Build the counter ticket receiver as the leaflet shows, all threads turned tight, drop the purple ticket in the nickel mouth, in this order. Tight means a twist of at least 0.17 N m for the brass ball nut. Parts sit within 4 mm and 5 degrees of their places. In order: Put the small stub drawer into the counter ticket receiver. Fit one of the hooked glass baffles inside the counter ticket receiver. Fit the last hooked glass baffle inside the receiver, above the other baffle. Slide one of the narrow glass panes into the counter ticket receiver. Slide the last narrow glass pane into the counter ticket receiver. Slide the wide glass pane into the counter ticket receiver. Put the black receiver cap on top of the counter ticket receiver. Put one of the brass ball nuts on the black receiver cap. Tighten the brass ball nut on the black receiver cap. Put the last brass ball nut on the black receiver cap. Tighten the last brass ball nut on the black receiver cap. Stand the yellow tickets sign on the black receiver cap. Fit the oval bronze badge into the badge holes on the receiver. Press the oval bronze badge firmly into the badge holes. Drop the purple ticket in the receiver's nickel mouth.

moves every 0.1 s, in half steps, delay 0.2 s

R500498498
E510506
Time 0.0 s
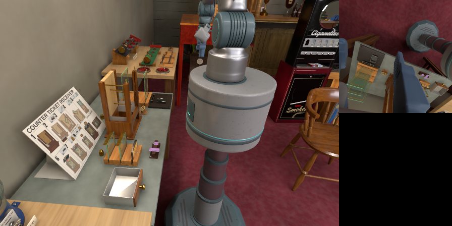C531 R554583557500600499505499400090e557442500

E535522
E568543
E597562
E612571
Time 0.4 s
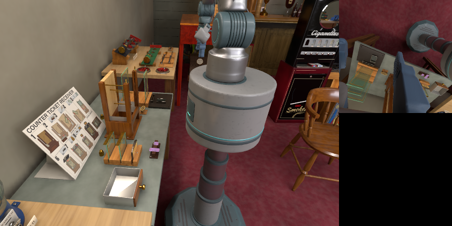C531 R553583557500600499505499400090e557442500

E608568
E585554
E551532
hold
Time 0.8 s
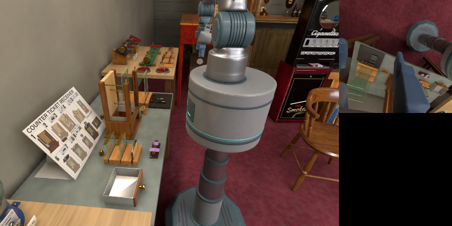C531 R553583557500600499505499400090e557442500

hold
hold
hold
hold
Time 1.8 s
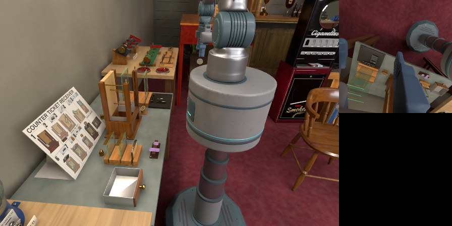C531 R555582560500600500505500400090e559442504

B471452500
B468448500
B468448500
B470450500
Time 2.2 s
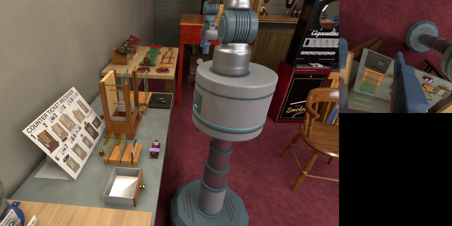C531 R567583581500600499505499400090e570442524

R500496494 B473456500
B478464500
B484474499
B491485499
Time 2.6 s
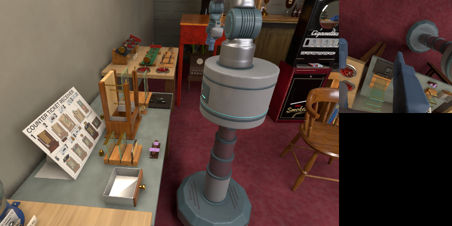C531 R578583601500600499505499400090e581442544

hold
hold
hold
hold
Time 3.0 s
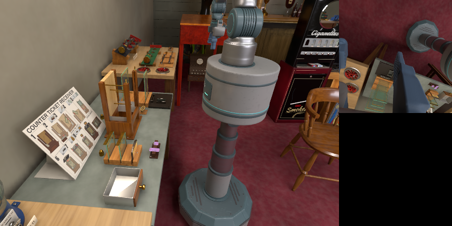C531 R580583604500600499505499400090e583442547

hold
hold
hold
hold
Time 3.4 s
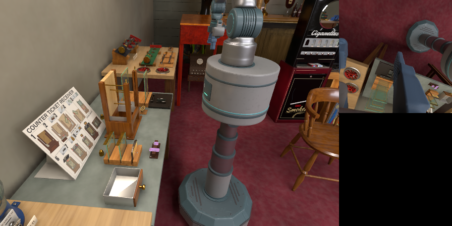C531 R580583605500600499505499400090e583442548

R489506479498500498460
R476516459496500496460
R463526434496500492460
R454530420494500490500
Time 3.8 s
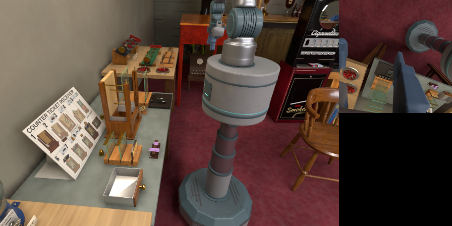C531 R577585601502600498505498400090e581442547

R448534411492500490466
R448536411492498492500
R450536409492498492500
R451536409492500492500
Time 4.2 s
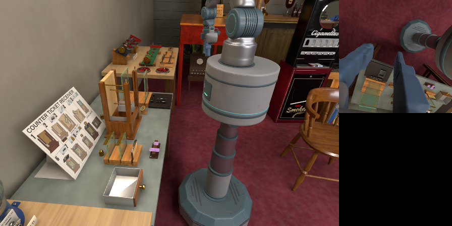C531 R566592583510599494505493400040e571443547

R449536409494500492500
R449534409494500492500
R452534409495500492500
R452536409495500492500
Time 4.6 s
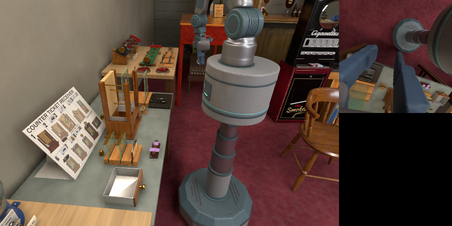C531 R555600563517598490504489401040e557446546

R452536409497500492500
R452534408497498492500
R454534409498500494500
R455536408500500496500
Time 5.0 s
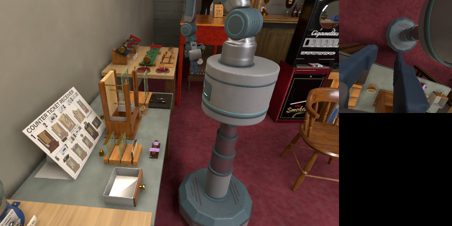C531 R545608544525596488504487401040e539452541

R455536408502500498500
R457534406502500498500
R459532405504500500500
R459532405506500504500
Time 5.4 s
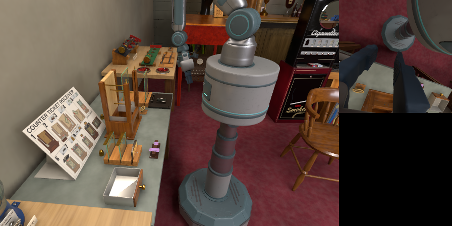C531 R534617522529595491504489401040e520460529

R461532403508500507500
R465532403507500509500
R466532404507500513500
R466530404507502514500
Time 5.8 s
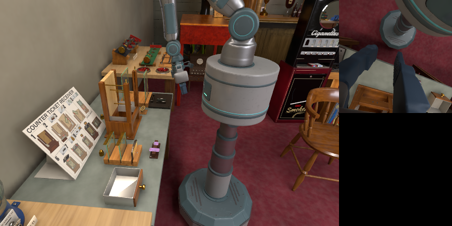C531 R525624501526597498505496400040e506466507

R468530404507502516500
R469530404505500518500
R466528408505500518500
R464526406503502518500
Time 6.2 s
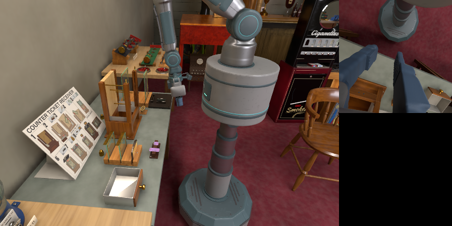C531 R520630482516599502505502400040e501472479

R466526402499502520500
R466526399497502520500
R468524399497504520500
R467524397495504520500
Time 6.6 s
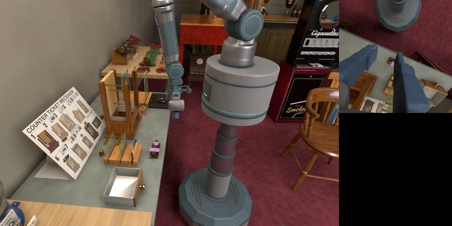C531 R513636461503600504503504400040e504477455

R466524397494502520500
R468526397494502522500
R467526398492504522500
R471524398490504520500
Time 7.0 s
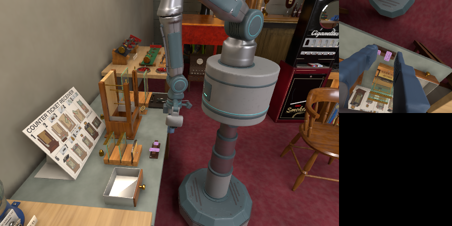C531 R506642438489599502500502400040e512483436

R470524398490504520500
R469526398490504522500
R469528399489506522500
R468530401489506520500
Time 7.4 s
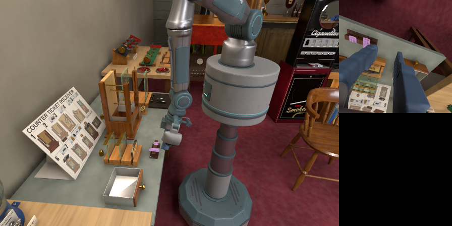C531 R500649416474597497497496400040e520491422

R466532406489506521500
R465534410488504523500
R467534427490504521500
R472532445492506517500
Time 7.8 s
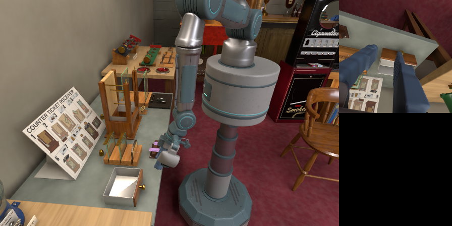C531 R492658393457590491494487401040e527503411

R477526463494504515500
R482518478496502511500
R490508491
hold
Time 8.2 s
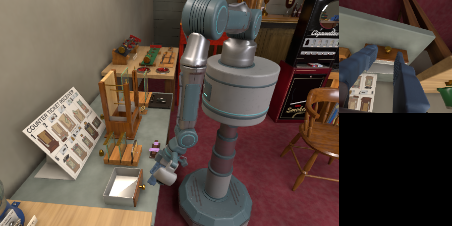C531 R487663386450586489492483402040e529514407

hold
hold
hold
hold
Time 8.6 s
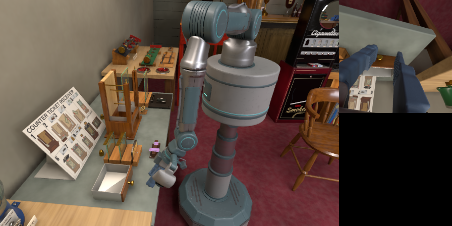C531 R487663385449585489492483402040e529514407

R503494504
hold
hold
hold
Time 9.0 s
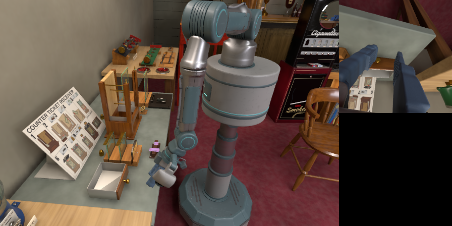C531 R487663386449585489492483402040e529514407

R474500515508502501500
R444502528516502499500
R427504535518502499500
R428504535518502499500
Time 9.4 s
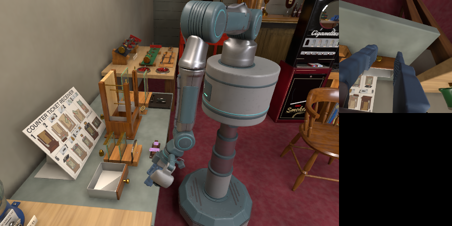C531 R481664388449586495492489401040e526515409

R445506528516500500500
R466508516510500499500
R485504510504500500500
R496500504
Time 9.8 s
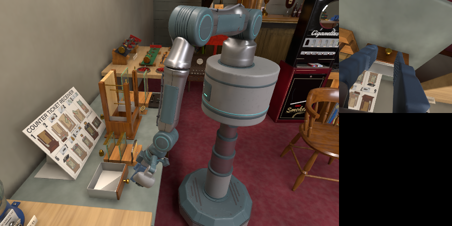C531 R468666394450587505491500400040e520519413

R500496502
hold
R500498502
R492512503
R484528503
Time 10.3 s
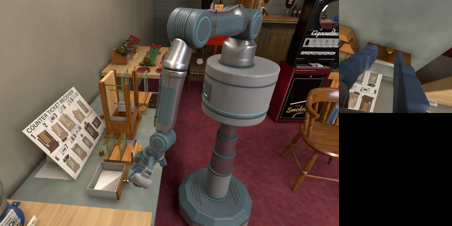C531 R468666394450587505491500400040e520520414

R478534506
R478534506500500500500
R482530506
R486526503
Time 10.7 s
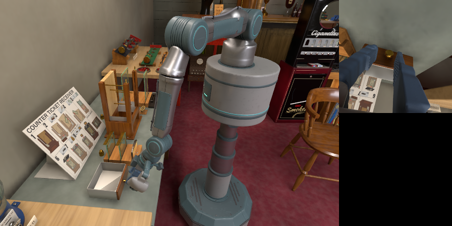C531 R463673394450587505491500400040e517528415

R490518505
R495512509
hold
R500498504
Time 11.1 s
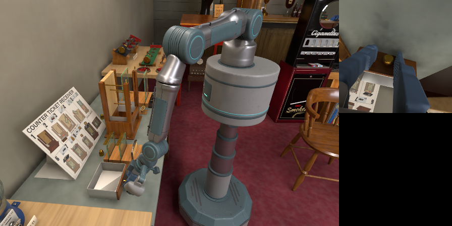C531 R461679395450587505491500400040e516533417

hold
hold
R500498502500500500460
hold
hold
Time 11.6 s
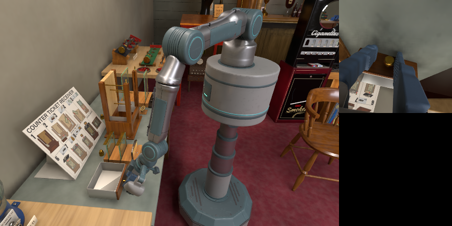C531 R460679395450587505491500400040e516534417

hold
hold
hold
R502492502
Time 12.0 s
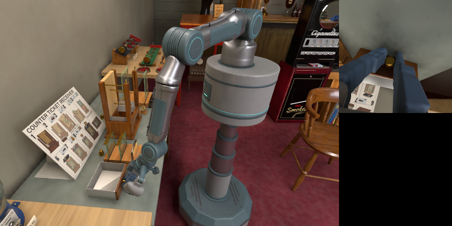C531 R460679395450587505491500400020e516534417

R502478502
R504460504500498500500
R515436511508486503500
R532420521516472505500
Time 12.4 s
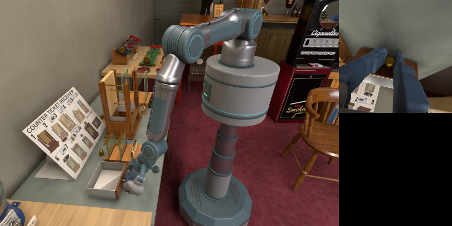C531 R460675395451587504492500400020e516530417

R551412532520466507500
R562412545522466507500
R568420560521472507500
R569430574515480506500
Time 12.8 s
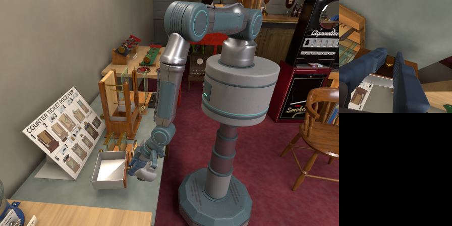C531 R470658401446584503515513402020e519510416

R564446589506492506500
R559460601502502505500
R554478611497510503500
R549490613490516503500
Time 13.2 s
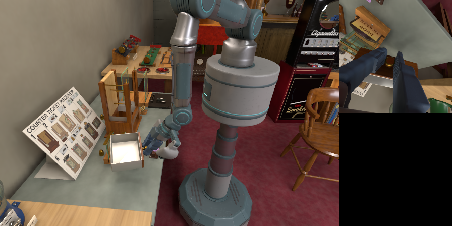C531 R484646419443582504523520405020e521498418

R544502617489522502500
R540508618487524500500
R534514619485524501500
R531518619486524500500
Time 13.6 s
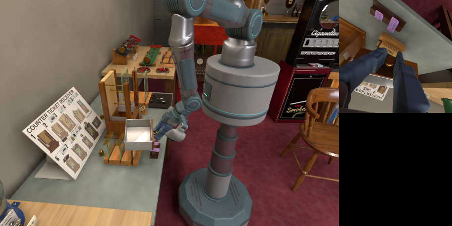C531 R493646444443582505508512401020e512501426

R526526619488522499500
R522530619492520500500
R518536616496516498500
R517542611498512498500
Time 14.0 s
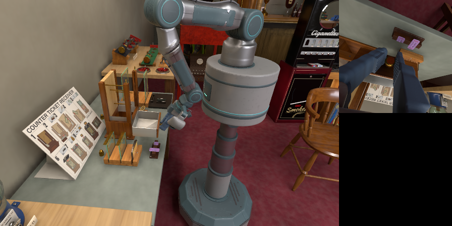C531 R498652469445584506492502400020e495514447

R516548605498510498500
R513550597500508496500
R509548580499506496500
R504546558500504498500
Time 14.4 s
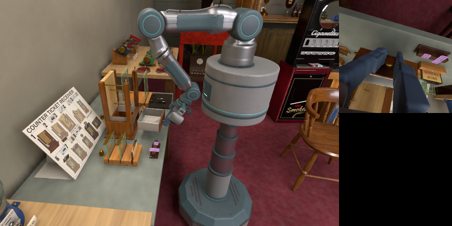C531 R501664494449586508485500401020e485528483

R499538533
R496530513
R498516502
hold
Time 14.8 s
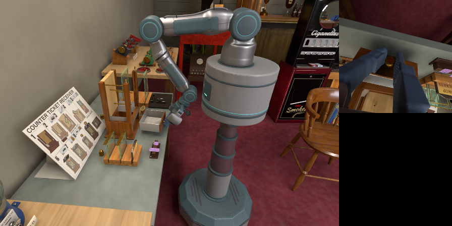C531 R501672500450586508484500401020e485535498

R502496500500500500500
hold
hold
hold
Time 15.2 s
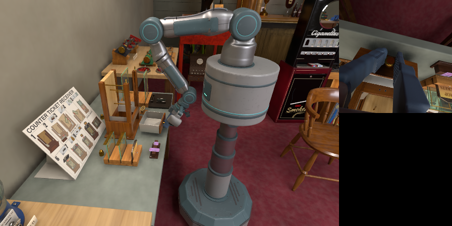C531 R501673500450586508483500401020e485536499

hold
R500496498
R499496496
hold
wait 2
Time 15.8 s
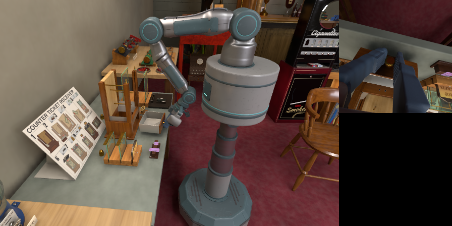C531 R501673500450586508484500401020e485536498

R490498504501500504500
R478502504503498504500
R476502502
R480502501
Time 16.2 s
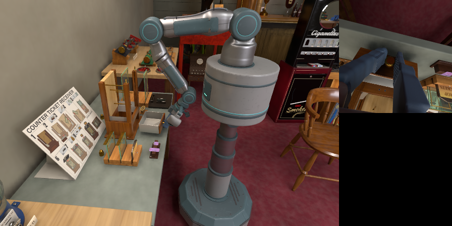C531 R498673500449586509484501401020e485536498

R482504499
R485506496500500502500
R485506496
R483502496
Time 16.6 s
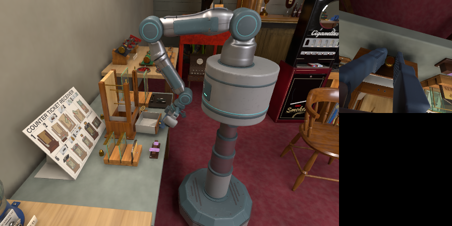C531 R494675500449586509484501401020e485535497

R483498496
R482496499
R482496505500496502500
R485496508
